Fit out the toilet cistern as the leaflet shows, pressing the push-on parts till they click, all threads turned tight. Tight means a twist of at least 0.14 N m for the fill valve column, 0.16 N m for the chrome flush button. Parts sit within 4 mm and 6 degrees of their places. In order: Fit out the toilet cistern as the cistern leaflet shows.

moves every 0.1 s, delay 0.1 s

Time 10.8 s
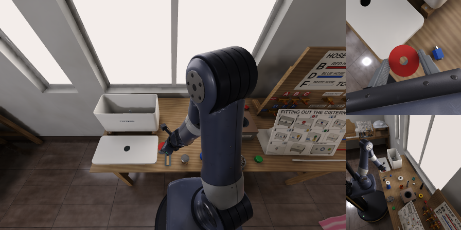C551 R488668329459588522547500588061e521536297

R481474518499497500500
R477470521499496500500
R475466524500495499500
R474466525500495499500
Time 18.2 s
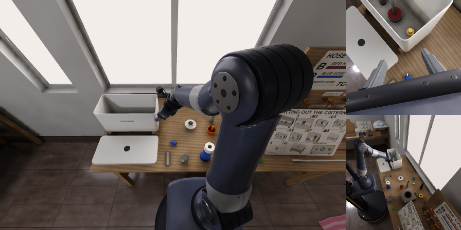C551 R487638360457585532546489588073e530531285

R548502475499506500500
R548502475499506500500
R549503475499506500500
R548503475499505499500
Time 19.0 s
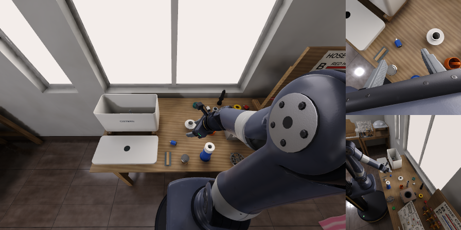C551 R528641337462585537560492580073e540526264

R548505475496504501500
R547508475496504501500
R544513477496503502500
R528520486497501502500
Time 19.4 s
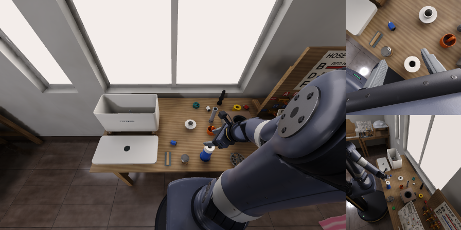C551 R548644326462586535565497576073e542526263

R512524496
R503517501499500500500
hold
R500500500
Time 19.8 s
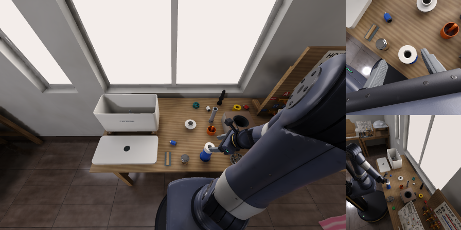C551 R553652323461586534565500576073e550528272

hold
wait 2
R500501501
hold
hold
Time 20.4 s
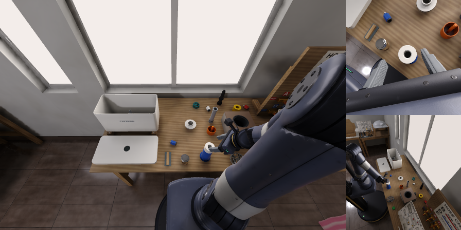C551 R553652324461586534565500576073e551528273

hold
R499510503
R497521506
R497526507
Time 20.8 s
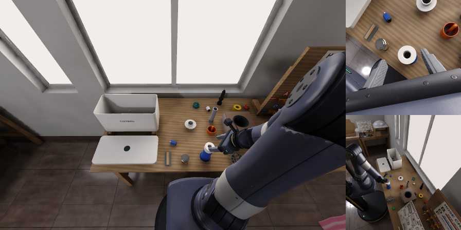C551 R553654324461586534565500576073e552528275

R497526505
R497524504
R497521503
R498518502
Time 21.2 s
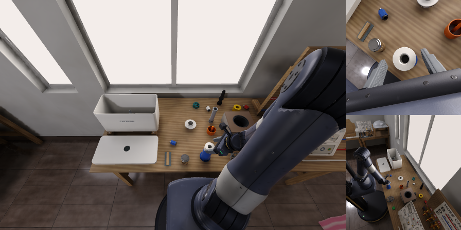C551 R551665327461586533565500576073e560534288

R498515501
R499508501
hold
hold
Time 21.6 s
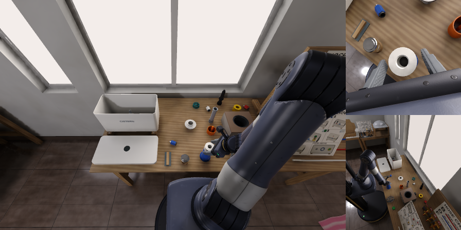C551 R550671327461586533565500576073e565538296

R500500499501501500465
hold
R500500500500500500500
hold
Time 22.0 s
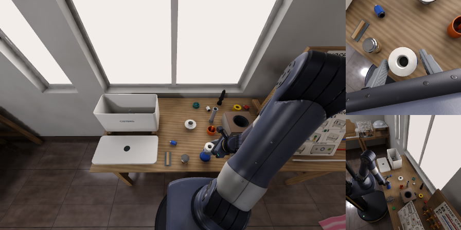C551 R550671327461586534566500576061e565538296

hold
hold
hold
hold
R500483499
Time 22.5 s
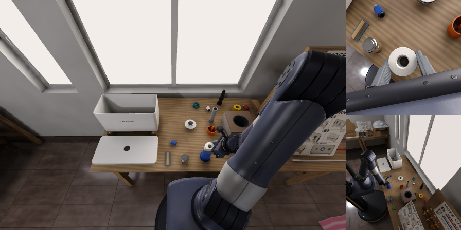C551 R550671328461586534565500576051e565538296

R500466500
R499454500
R497449501
R487451505500499500500
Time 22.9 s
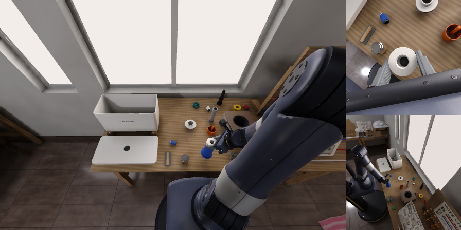C551 R550656328461586534565500576051e555531282

R476455511
R467464517499498501500
R461469521500498501500
R459472522
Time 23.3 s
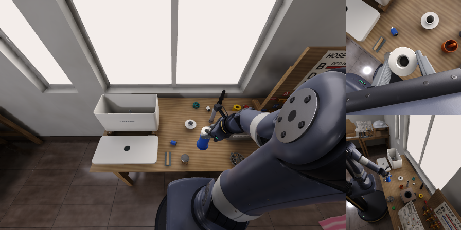C551 R539638334461586532564500577051e541526263

R458472521500499501500
R458472521500498501500
R459472522500498500500
R459472522501498500500
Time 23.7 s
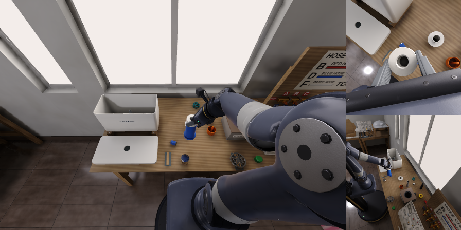C551 R521626343460586531562500579051e539526257

R457472523501498501500
R457475522500498501500
R457477523500498501500
R456480523500498501500
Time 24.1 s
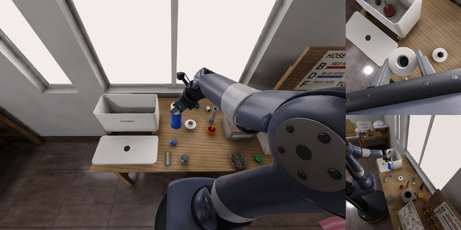C551 R502615352460586530559500581051e539526260

R455482524500498501500
R454486524
R452489525501498501500
R453494524
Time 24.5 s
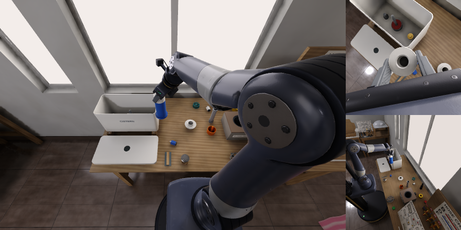C551 R482608363458586529557500582051e535527271

R454497524500498501500
R453498525500498500500
R452499525500498500500
R453500524501498501500
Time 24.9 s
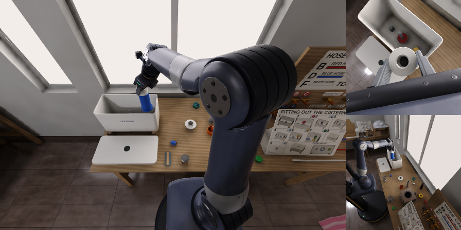C551 R461606374458586528555500584051e525531285

R454501524501498501500
R453503524
R456509523500499501500
R465524518500498501500
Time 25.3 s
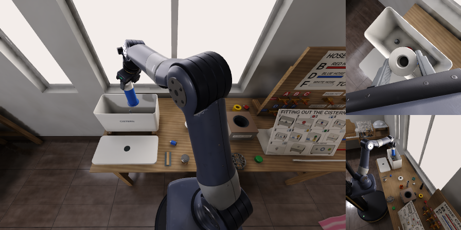C551 R440607385457586527553500585051e513540298

R475536513
R488537507
R497530502
R501516499
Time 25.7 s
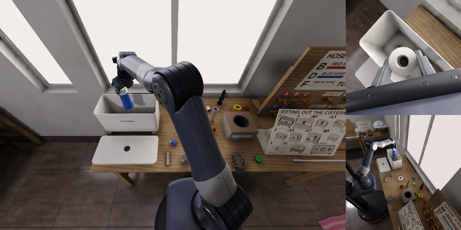C551 R431622390456586526551500586051e504550308

hold
R502499499
R502499499
hold
hold
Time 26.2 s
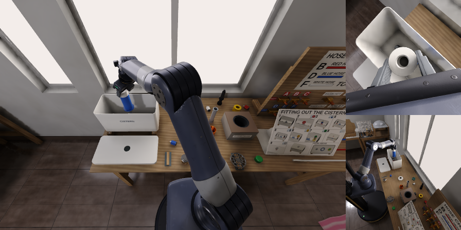C551 R431625390456586526551500586051e503551309

R502498498
hold
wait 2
R501507498
R501515498500500501500
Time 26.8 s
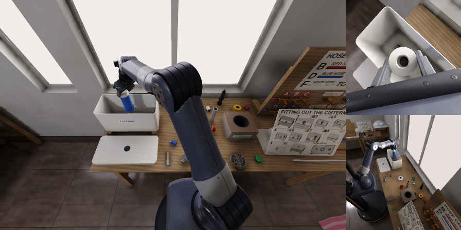C551 R431625390456586526551500586051e503550308

R501516498
R501513499
R501517499
R501522499
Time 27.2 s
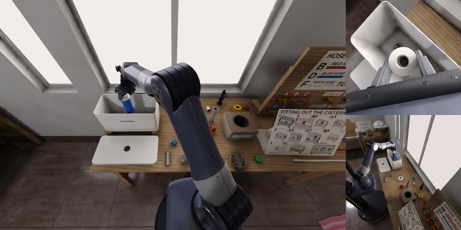C551 R431632389455586526551501586051e503552310

R501528498
R501530499
R501531499
R502529499
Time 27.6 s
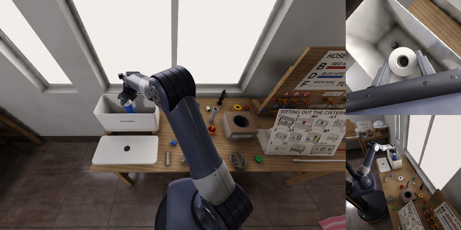C551 R431644390455585526551500586051e500555313

R502523499
R501515499
R501507498
hold
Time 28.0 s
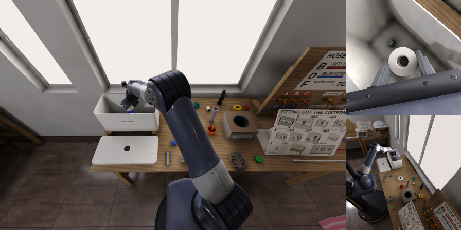C551 R431655390456586526551501586050e498560316

R501498499
hold
R501499499
R501503499
R501508499
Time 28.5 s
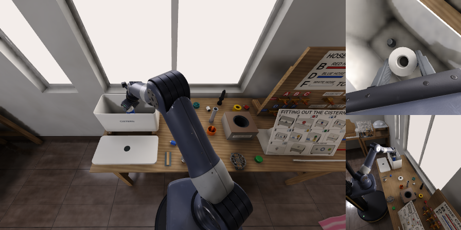C551 R431655390455586526551500586050e498560316

R501513499
R501517499
R501518499
hold
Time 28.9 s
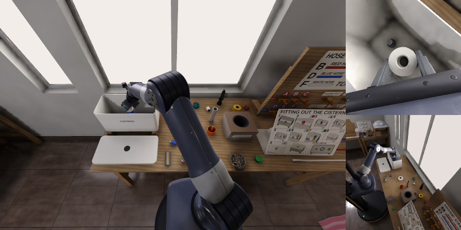C551 R431656390455585527551500586050e498561317

hold
R501511499
R501505499
R501500499
R501495499
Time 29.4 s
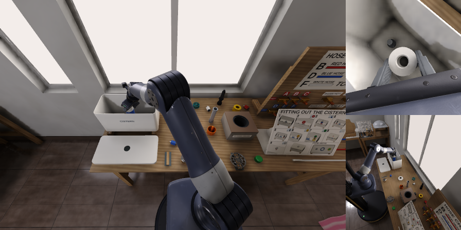C551 R431655390455585527551500586050e498560316

R501494499
hold
R501494499500500500500
hold
hold
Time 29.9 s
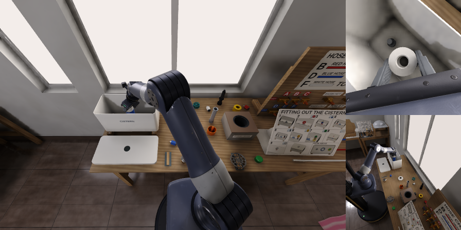C551 R431655389456586526551501586050e498560315

R501494499500500501514
hold
hold
hold
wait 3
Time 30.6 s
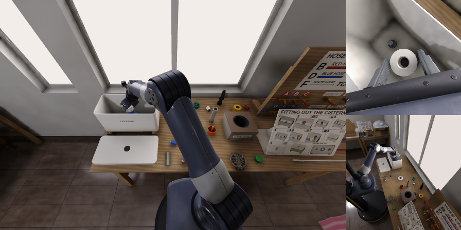C551 R431653390455585526551501586064e499559315

hold
hold
hold
hold
R501483499
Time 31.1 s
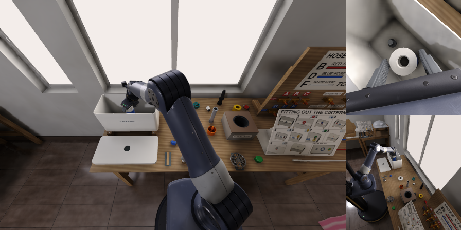C551 R431654390455585526551501586064e499560316

R503466499500500500491
R513457499500502499500
R526461499500504499500
R541475500500506500500
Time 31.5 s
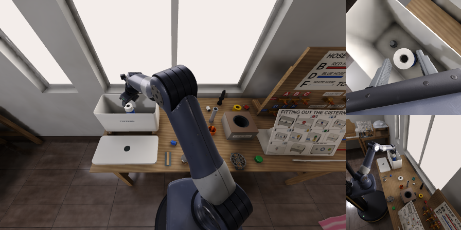C551 R435641389456586526553501585055e502554312

R552491500500507500500
R556500500500507499500
R557501499500508499500
R557501499500508500500
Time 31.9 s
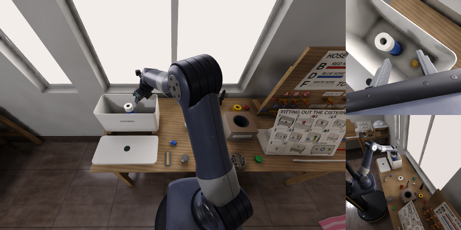C551 R457637389459586531561500579055e513545307

R558501500501508500500
R557502500501508500500
R557502499500508499500
R558502500500508499500
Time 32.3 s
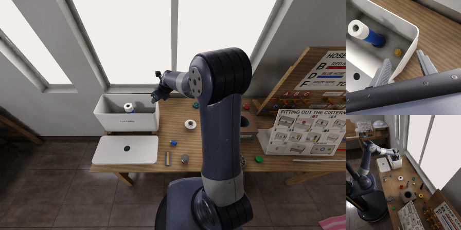C551 R481638389463585537571500571055e523540303

R557502500500508500500
R556502499501508500500
R556501499501508500500
R556501500501508500500
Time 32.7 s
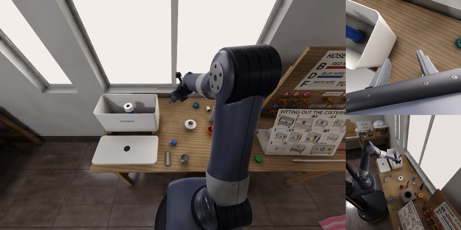C551 R506639389468585542579499562055e532537300

R557502500501508500500
R557502499501508500500
R557502500501508501500
R557502500501508501500
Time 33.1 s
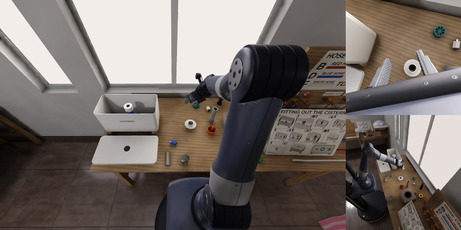C551 R531640389472584546585499552055e541535298

R557502500501508500500
R557502499501508500500
R556503500501508501500
R555505501502507501500
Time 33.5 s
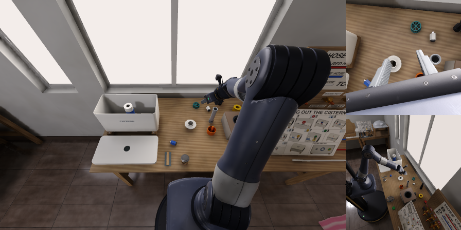C551 R556641389477583551591500541055e550536299

R551509502502507500500
R534518503501505500500
R515523505
R504516504500501500500
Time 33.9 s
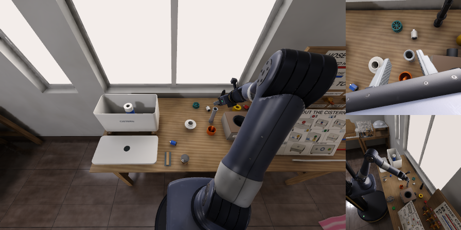C551 R573647390480582554594500534055e559540302

hold
hold
R500499499
hold
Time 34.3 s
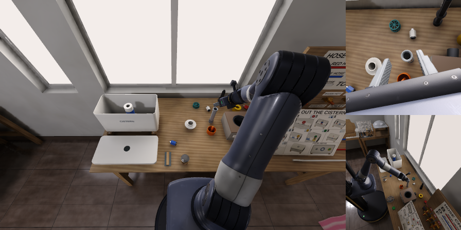C551 R574650391481582554594500533055e560542305

hold
R499500499
hold
R499500500
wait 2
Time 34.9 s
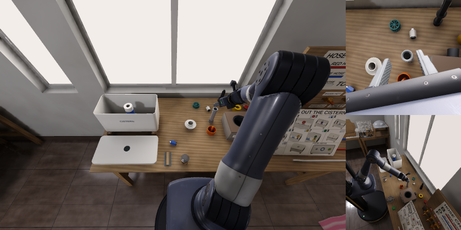C551 R574650391481582554594500533055e560542305

R500499499
R500504501
R500514504
R499523507
R498526507
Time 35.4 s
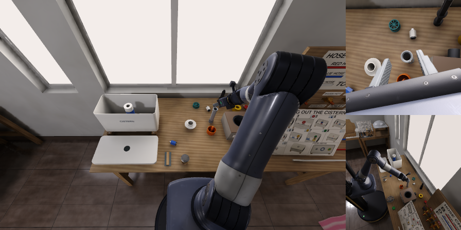C551 R574653392481582554594500533055e561544308

R499524506
R499521505
R499519504
R499516503
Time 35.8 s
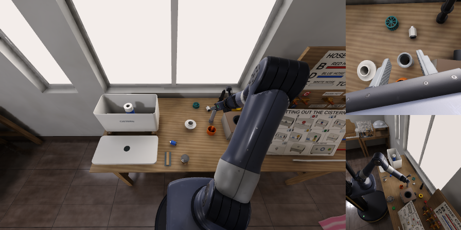C551 R573663395481582554594500533055e563550315

R499511501501500500500
hold
R500500499
hold
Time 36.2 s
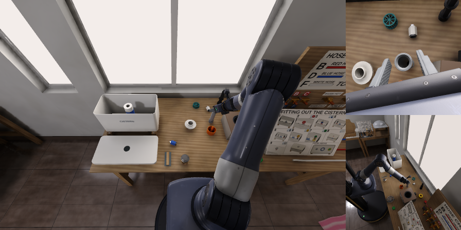C551 R573669396481582554594500533055e564553318

R500499499500500500465
hold
hold
hold
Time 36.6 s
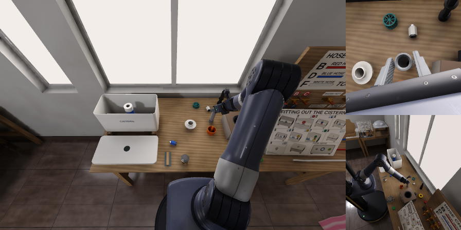C551 R573668396481582554594500533037e564553318

hold
hold
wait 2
R500484499
R500466499
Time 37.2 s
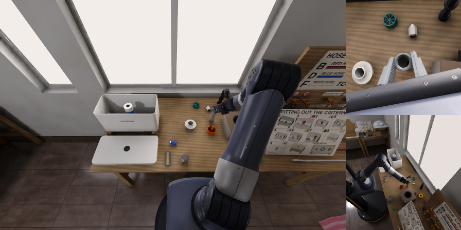C551 R573668396481582554594500533033e564553318

R499453499
R495449499
R483450498499497499500
R470457498499495499500
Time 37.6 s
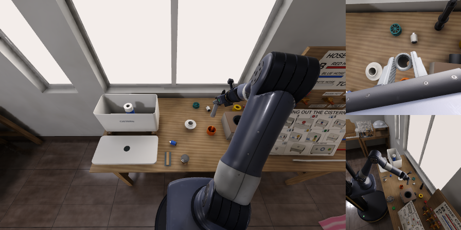C551 R571648396481582554594500534033e560544308

R459467498499494500500
R453473497499493500500
R449475497499492499500
R449476497499492499500
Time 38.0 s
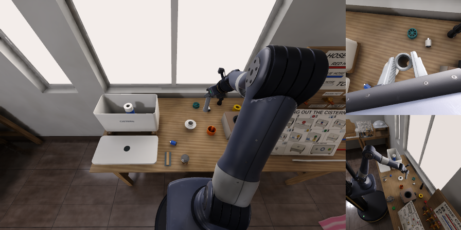C551 R553634395477583551590499543033e550537300

R450476497499492500500
R450475497499492500500
R451476497499492500500
R450476497500492500500
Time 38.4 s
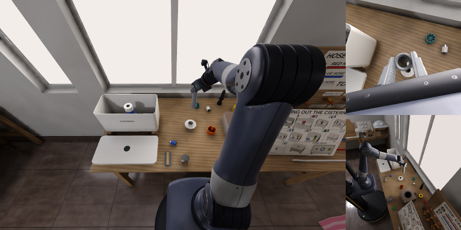C551 R530623394472584546585499553033e542534294

R449476497500492501500
R450476497500492501500
R450477497500492500500
R449479497500491500500
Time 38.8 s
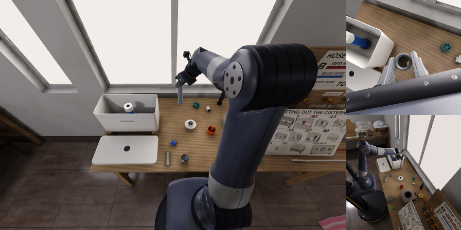C551 R508613394466584542578499563033e536532291

R447482497499491501500
R447485497499492501500
R447488497500492501500
R446490496501492501500
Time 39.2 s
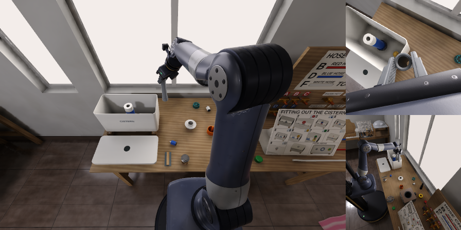C551 R485606393461585537569500572033e530533293

R445493496501492501500
R445496497500492501500
R446498497500492501500
R446499496501492501500
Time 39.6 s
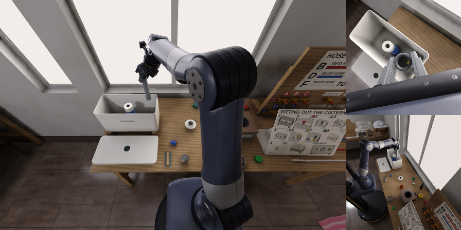C551 R460604392457584532560500580033e522537297

R446499496501492501500
R445499497501492501500
R445499497501492502500
R446499496501492502500
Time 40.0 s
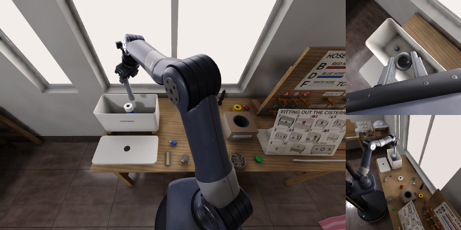C551 R436604391452584527549500587033e511544304

R446501496501492502500
R448505497501492502500
R456519497501494502500
R465534497501495501500
